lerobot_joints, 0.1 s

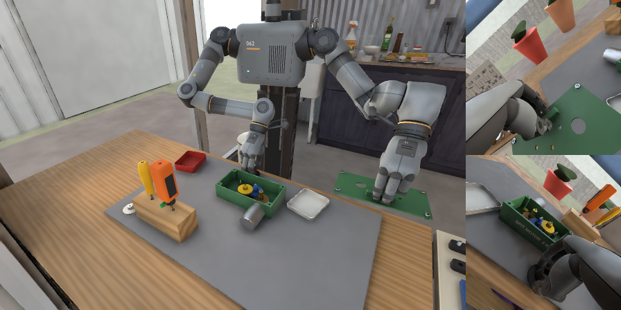R joints 49 23 -83 107 14 -95 104, 457 71 32, -1 0 -100, 99 -16 -1, 28, tips 17 25 124, 26 70 125, 6 69 125, -13 42 59. L joints 20 45 6 94 48 -79 -5, 615 446 163, 0 0 -100, -99 16 0, 6, tips 18 -37 124, 25 -60 124, 6 -58 124, -13 -38 60. Torso joints 667. Camera 1143 325 548, -76 -38 -53, -42 91 -4
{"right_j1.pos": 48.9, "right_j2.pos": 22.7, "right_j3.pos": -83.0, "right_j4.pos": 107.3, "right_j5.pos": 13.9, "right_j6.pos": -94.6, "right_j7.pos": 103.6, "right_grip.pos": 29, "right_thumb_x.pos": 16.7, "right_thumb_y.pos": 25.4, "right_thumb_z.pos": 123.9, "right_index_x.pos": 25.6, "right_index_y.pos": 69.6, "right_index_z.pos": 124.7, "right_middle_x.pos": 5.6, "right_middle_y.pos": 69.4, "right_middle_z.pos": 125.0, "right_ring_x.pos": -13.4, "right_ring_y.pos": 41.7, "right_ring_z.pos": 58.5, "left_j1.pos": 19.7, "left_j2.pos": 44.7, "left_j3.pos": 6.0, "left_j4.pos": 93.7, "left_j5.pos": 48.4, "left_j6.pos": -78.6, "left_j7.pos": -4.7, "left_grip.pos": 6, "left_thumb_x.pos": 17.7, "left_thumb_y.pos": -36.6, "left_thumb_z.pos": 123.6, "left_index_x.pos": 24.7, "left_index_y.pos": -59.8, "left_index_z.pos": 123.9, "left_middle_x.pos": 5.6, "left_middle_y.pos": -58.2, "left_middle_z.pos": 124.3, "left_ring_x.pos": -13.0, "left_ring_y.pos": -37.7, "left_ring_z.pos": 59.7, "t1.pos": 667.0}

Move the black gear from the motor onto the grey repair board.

{"right_j1.pos": 49.3, "right_j2.pos": 23.1, "right_j3.pos": -81.7, "right_j4.pos": 109.0, "right_j5.pos": 14.7, "right_j6.pos": -96.3, "right_j7.pos": 102.8, "right_grip.pos": 34, "right_thumb_x.pos": 16.7, "right_thumb_y.pos": 22.2, "right_thumb_z.pos": 123.9, "right_index_x.pos": 26.2, "right_index_y.pos": 71.4, "right_index_z.pos": 124.7, "right_middle_x.pos": 5.6, "right_middle_y.pos": 72.0, "right_middle_z.pos": 125.0, "right_ring_x.pos": -13.4, "right_ring_y.pos": 39.7, "right_ring_z.pos": 64.5, "left_j1.pos": 19.8, "left_j2.pos": 44.8, "left_j3.pos": 6.0, "left_j4.pos": 93.8, "left_j5.pos": 48.4, "left_j6.pos": -78.8, "left_j7.pos": -4.6, "left_grip.pos": 0, "left_thumb_x.pos": 21.8, "left_thumb_y.pos": -66.2, "left_thumb_z.pos": 110.3, "left_index_x.pos": 23.7, "left_index_y.pos": -45.9, "left_index_z.pos": 118.3, "left_middle_x.pos": 5.6, "left_middle_y.pos": -44.0, "left_middle_z.pos": 117.4, "left_ring_x.pos": -13.3, "left_ring_y.pos": -38.0, "left_ring_z.pos": 59.2, "t1.pos": 667.1}
